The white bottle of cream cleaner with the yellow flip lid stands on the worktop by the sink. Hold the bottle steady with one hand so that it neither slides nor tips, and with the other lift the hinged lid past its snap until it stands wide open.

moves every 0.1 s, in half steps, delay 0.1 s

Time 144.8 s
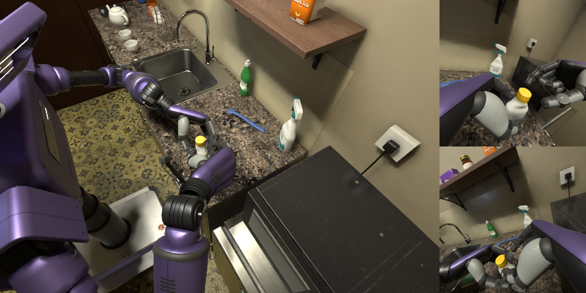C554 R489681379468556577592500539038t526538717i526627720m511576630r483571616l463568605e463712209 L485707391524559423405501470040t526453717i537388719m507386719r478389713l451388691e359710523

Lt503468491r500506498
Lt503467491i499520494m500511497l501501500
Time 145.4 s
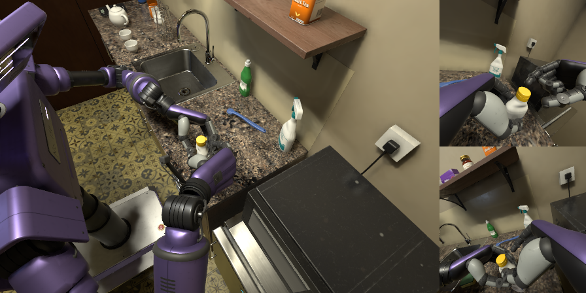C554 R489681379468556577592500539038t526538717i526627720m511576630r483571616l463568605e463712209 L485707391525559423405501470038t527453717i536388719m507387719r478390713l452388691e359710523

hold
hold
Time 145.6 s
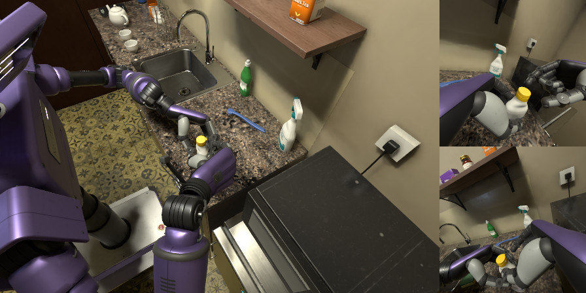C554 R489681379468556577592500539038t526538717i526627720m511576630r483571616l463568605e463712209 L485707391525559423405501470038t527453717i536388719m507387719r478390713l452388691e359710523

hold
L495496497
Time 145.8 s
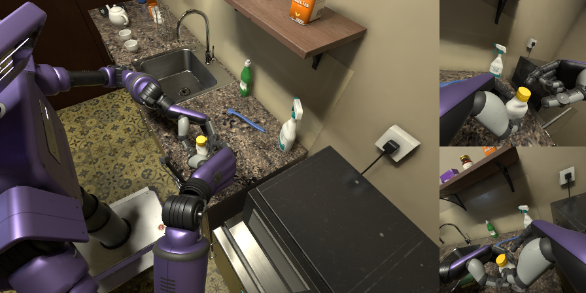C554 R489681379468556577592500539038t526538717i526627720m511576630r483571616l463568605e463712209 L485707391525559423405501470038t527453717i536388719m507387719r478390713l452388691e359710523

hold
hold
